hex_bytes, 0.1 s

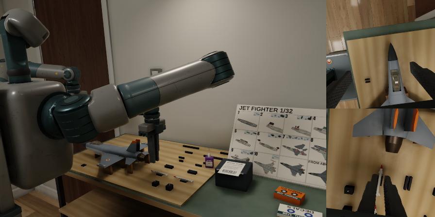R -64 437 1053, -1 100 0, 57 1 82, 15. L -458 325 1297, 0 100 0, 57 0 82, 128. Base. Camera 1315, -1 20 98, 100 6 0

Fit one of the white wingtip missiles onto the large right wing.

7C77FF841800800800E25800800800800800800000800800800
